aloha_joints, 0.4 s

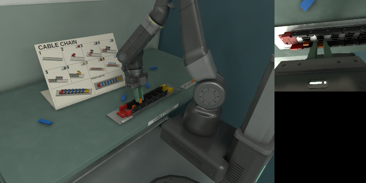R joints -28 34 112 8 50 16, 342 103 48, -28 -3 -96, 10 -100 0, 17. Torso joints 478. Base. Camera -262 686 593, 63 -59 -52, -65 -76 8
[-0.487, 0.592, 1.948, 0.137, 0.869, 0.288, 0.15, 0.478, 0.000, 0.000, 0.000]

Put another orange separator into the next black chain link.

[-0.485, 0.603, 1.949, 0.137, 0.857, 0.284, 0.00, 0.478, 0.000, 0.000, 0.000]
